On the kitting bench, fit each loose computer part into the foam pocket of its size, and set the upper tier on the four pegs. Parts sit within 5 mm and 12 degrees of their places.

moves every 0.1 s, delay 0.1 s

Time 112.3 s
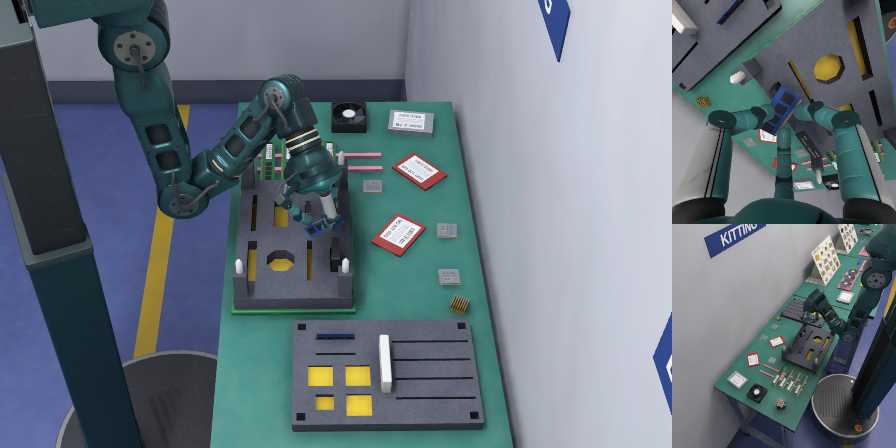C545 R494797546512599498456507589027t500479652i519511651m482511651e432787556

R484526472505518507500
R485529478505517507500
R486534484504516505500
R487538489502515503500
R490533495500511502500
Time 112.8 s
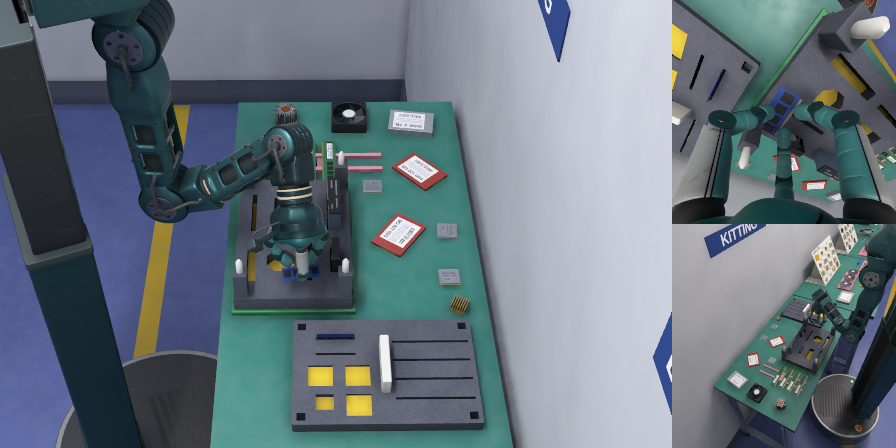C545 R484814531501600506489494599027t500479652i519511651m482511651e424787555

R494524498500507501500
R498515500
R500509500
R500504500t500499499i501500500m499501500
Rt500494500i505503501m494503501
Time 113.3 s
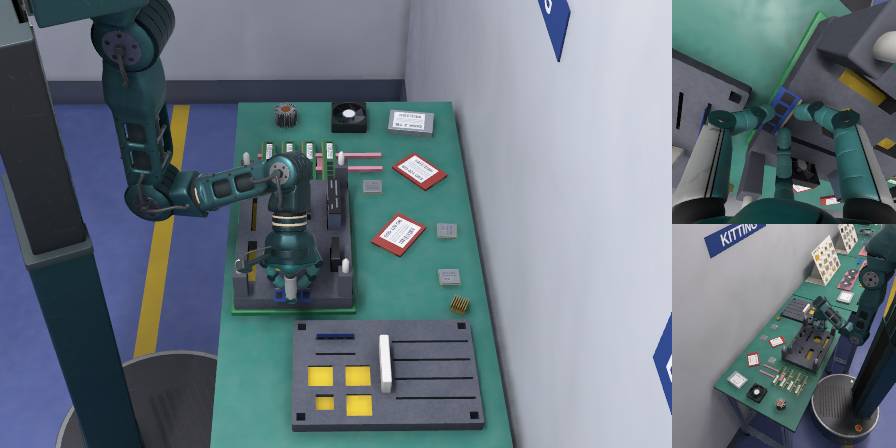C545 R482823530500600506498494600027t500479652i519511651m482511651e420787555

Rt500490501i508504502m492505502
Rt500490502i508505502m492505502
Rt500493502m493504502
Rt500498501i506504502m493504502
Ri506503502
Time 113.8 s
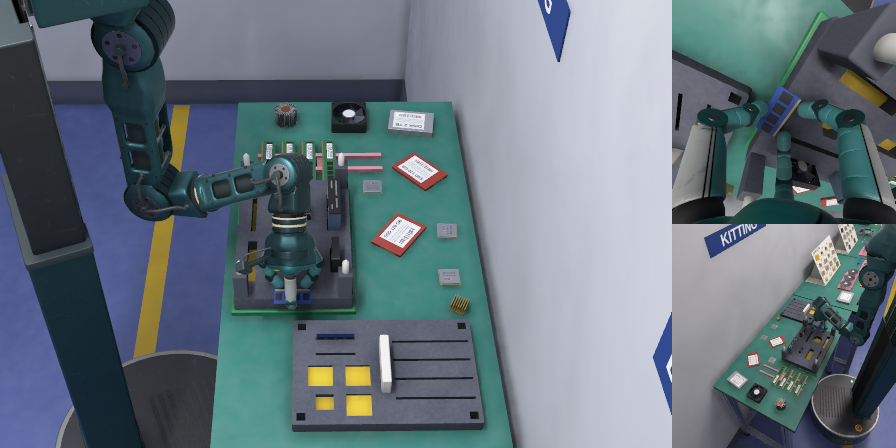C545 R482824530500600507498493600042t500468653i525514651m476514652e420787556

Rm494503501
Rt500500499i506503501
Ri505503502
hold
R500502501
